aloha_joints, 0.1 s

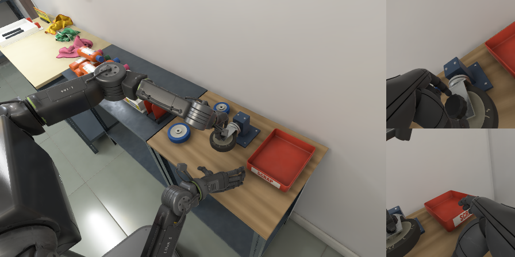R joints -3 11 -23 120 -21 -52 97, 519 -100 96, 63 56 -54, 70 -71 7, 81, tips 12 -31 89, 18 110 90, 3 111 91, -11 111 88, -26 105 69. L joints 85 8 -100 76 49 -81 98, 607 -6 123, 1 0 -100, -93 -38 -1, 29, tips 16 -12 104, 12 -70 105, 5 -37 55, -9 -35 48, -18 -35 43. Torso joints 733. Base. Camera 295 -407 741, 30 59 -75, 79 -59 -15
[1.477, 0.140, -1.742, 1.319, 0.861, -1.411, 1.707, 0.36, 0.016, -0.012, 0.104, 0.012, -0.070, 0.105, 0.005, -0.037, 0.055, -0.009, -0.035, 0.048, -0.018, -0.035, 0.043, -0.045, 0.192, -0.393, 2.090, -0.366, -0.909, 1.685, 1.00, 0.012, -0.031, 0.089, 0.018, 0.110, 0.090, 0.003, 0.111, 0.091, -0.011, 0.111, 0.088, -0.026, 0.105, 0.069, 0.733, 0.000, 0.000, 0.000]

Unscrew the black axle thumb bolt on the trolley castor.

[1.477, 0.139, -1.742, 1.319, 0.862, -1.410, 1.707, 0.41, 0.013, -0.008, 0.104, 0.013, -0.070, 0.105, 0.005, -0.037, 0.060, -0.009, -0.033, 0.052, -0.018, -0.033, 0.047, -0.045, 0.192, -0.393, 2.090, -0.366, -0.910, 1.685, 1.00, 0.013, -0.031, 0.089, 0.017, 0.110, 0.090, 0.003, 0.110, 0.091, -0.011, 0.111, 0.088, -0.026, 0.105, 0.070, 0.733, 0.000, 0.000, 0.000]
